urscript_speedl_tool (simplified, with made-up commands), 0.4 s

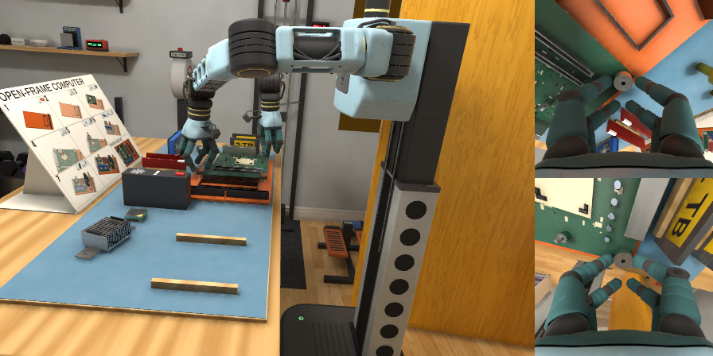R 33 339 1177, 8 100 2, -26 0 97, 24, tips 19 -21 131, 19 19 130, -19 11 128, -19 -11 128. L -179 340 995, -6 100 6, -75 0 -67, 29, tips 18 22 131, 19 -23 131, -19 -12 128, -19 10 128. Base. Camera 396, 2 35 94, 100 -6 0

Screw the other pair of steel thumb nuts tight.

right: speedl(in_tool([0.001, 0.009, -0.001, -0.03, 0.01, -0.48]), a=5)
right: rq_move(241)
right: set_thumb([0.000, 0.009, -0.002])
right: set_index([0.000, -0.012, -0.001])
right: set_middle([0.000, -0.005, 0.001])
right: set_ring([0.000, 0.004, -0.001])
left: speedl(in_tool([0.012, 0.030, -0.002, -0.17, -0.01, -1.84]), a=5)
left: rq_move(238)
left: set_thumb([0.000, -0.011, 0.000])
left: set_index([0.000, 0.015, 0.000])
left: set_middle([0.000, 0.002, 0.006])
left: set_ring([0.000, 0.001, 0.006])
set_base([0.000, 0.000, 0.000])
